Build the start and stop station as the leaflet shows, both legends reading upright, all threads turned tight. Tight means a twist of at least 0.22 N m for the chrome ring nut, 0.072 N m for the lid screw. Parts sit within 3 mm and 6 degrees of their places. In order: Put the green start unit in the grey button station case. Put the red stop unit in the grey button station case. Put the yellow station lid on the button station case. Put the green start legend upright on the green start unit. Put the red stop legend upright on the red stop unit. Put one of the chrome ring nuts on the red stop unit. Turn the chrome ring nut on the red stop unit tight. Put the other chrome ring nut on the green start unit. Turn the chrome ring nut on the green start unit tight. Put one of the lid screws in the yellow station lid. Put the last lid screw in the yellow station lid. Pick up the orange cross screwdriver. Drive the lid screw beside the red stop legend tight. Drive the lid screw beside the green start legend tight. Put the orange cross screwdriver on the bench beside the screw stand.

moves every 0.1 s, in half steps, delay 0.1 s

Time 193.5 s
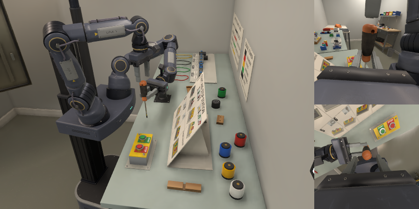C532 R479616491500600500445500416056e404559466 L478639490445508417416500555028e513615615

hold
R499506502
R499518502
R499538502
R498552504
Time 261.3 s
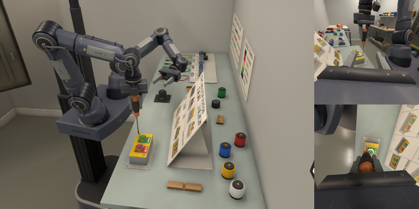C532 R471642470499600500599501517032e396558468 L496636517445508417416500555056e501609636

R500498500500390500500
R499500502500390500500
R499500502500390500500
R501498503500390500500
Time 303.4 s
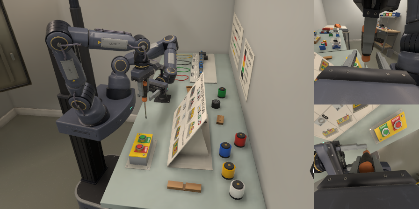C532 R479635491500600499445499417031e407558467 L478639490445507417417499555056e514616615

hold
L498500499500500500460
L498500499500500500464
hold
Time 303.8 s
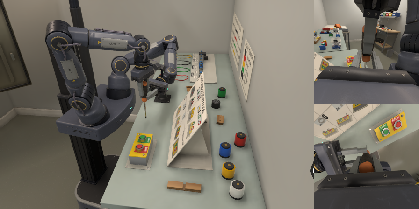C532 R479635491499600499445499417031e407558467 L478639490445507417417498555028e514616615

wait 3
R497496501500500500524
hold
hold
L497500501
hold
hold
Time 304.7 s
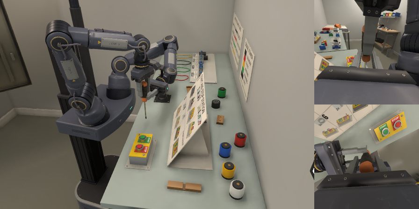C532 R479634491499600499445499417054e407558467 L478639490445507417417498555028e514616615

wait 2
R497494501
R497482501
R499460502
R500436500
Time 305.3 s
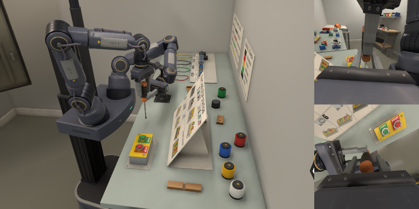C532 R479633491499600499445499417055e406558467 L478639490445507417417498555028e514616615

R497422497
R493422490500502500500
R487436472500512500500 L499498506
R478454442500528500500 L503498517499500497500
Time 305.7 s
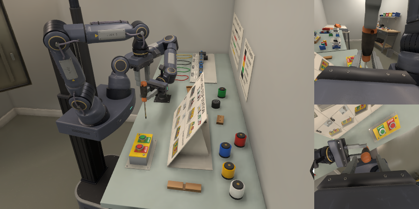C532 R479619490500600499444499417055e404558468 L478639490445507417417498555028e514616615

R471474416500540500500 L510500535501500494500
R463488399498548499500 L519500559501502489500
R461498394498550499500 L526502582504504478500
R462502392500552500500 L533506601506508463500
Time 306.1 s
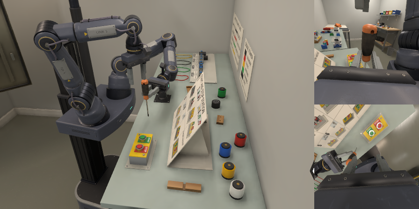C532 R473612474500600499425499434055e395558468 L481640497445510417417502555028e511613621

R465504400500546500500 L535508611508512449500e423422566
R471504416499534502500 L537510612509516438500
R478502442497520501500 L536510607509520434500
R484502459498510499500 L539510611509524432500
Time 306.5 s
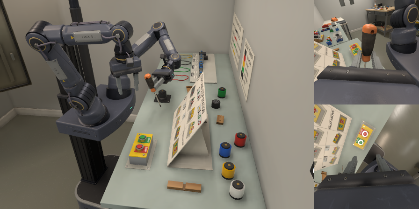C532 R466613454499600500408499461055e390559469 L488641519446531422425526561028e496598635

R490500480 L544508606510528434500e429450525
R494500493500500500500 L552508601510530434500e441462517
L568508591511534437500e464476507
L584506576511536439500e490490498
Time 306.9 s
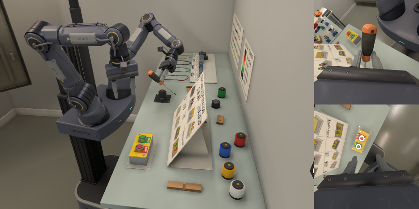C532 R464613448500600500406499465055e389559470 L498643541455560434457550575028e480586641

L600506555512540440500e518504489
L611504531512544440500
L613504508513544444500
L614502491512546446500
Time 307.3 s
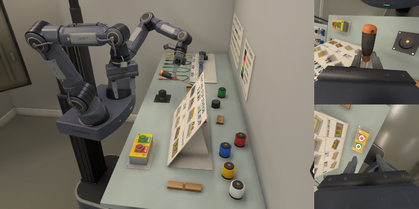C532 R464613448499600499406499465055e389559470 L518645553470581450502553585028e483586639

L614502482514550447500
L616502477515552448500e569530437
L615502476515552452500e565532435
L615500476516556455500e560532427
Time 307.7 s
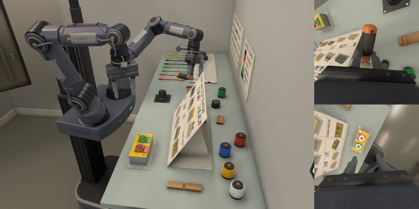C532 R464613448499600499406499465055e389559470 L541646550487593466548536580028e495591628

L612498477517558459500e554530421
L613498475518558460500e549532417
L613500475519560463500
L613504475522562466500
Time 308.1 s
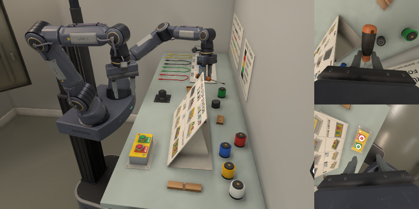C532 R464613448499600499406499465055e389559470 L565646546504598479582509556028e507597612

L611516474523564469500
L607532474524564471500
L591556478523558478500
L574580483522550481500
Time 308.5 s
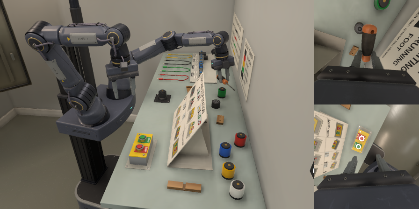C532 R464613448499600499406499465055e389559470 L588650541517598489598484514028e514606591

L549598490517536488500
R497498501 L527608495510524492500
L511606496504512495500
L501596498e510546520
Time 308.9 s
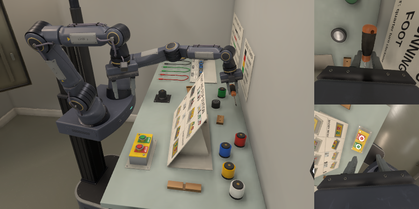C532 R464613448499600500406499465055e389559470 L599668538524597496596476485028e517618580

L498576499e510544511
L496562500
L497542501
L497528501
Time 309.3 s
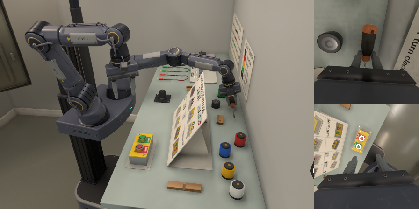C532 R464613448499600500406499465055e389559470 L599686538524597496595475484028e519626584

L498512499
L498504499
hold
hold
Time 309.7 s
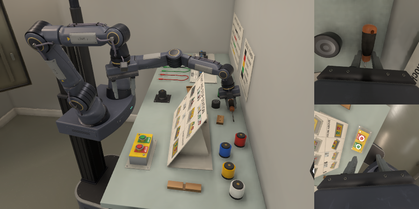C532 R464613448499600500406499465055e389559470 L599690538524597496595475484028e519628584

L497498501
hold
hold
R498498504 L498496504
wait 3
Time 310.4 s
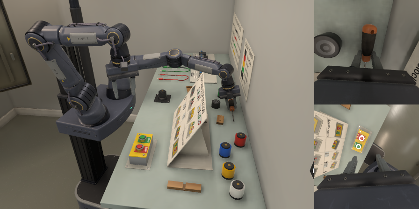C532 R464613448499600500406499465055e389559470 L599690538524597496595475484028e519628584

hold
L497502501
L498504499
L498506499
L498504499
hold
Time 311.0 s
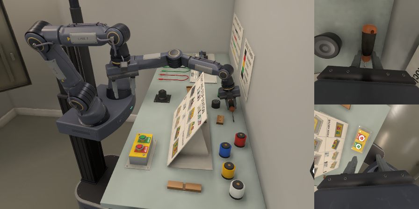C532 R464613448499600500406499465055e389559470 L599691538524597496595475484028e519628584

L497498501
hold
hold
hold
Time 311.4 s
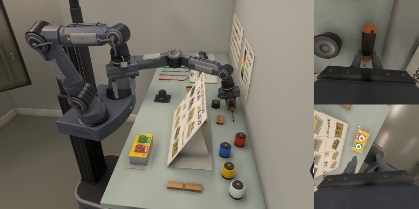C532 R464613448499600500406499465055e389559470 L599691538524597496595475484028e519628584

hold
hold
L497498501500500500510
L497498501501500498509
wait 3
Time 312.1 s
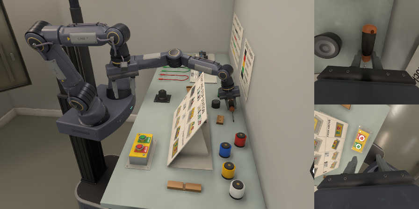C532 R464613448499600500406499465055e389559470 L599691538525597496595475483032e519628584

hold
L496494500
L495486502
L490472502
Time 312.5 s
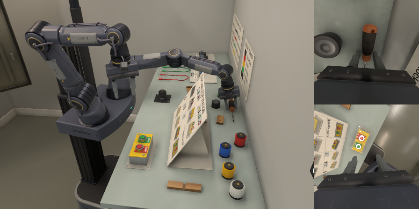C532 R464613448499600500406499465055e389559470 L599690538525597496595475483037e519627584

L486452502
L477432507
L464418516
L450416528
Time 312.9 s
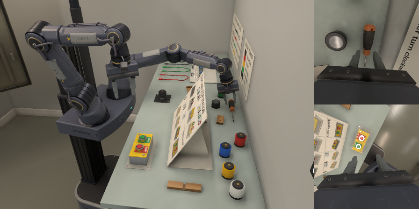C532 R464613448499600500406499465055e389559470 L596680539525597496595474483037e519621588

L439424536e477438573
L436440539e475448574
L444456536
L456468528
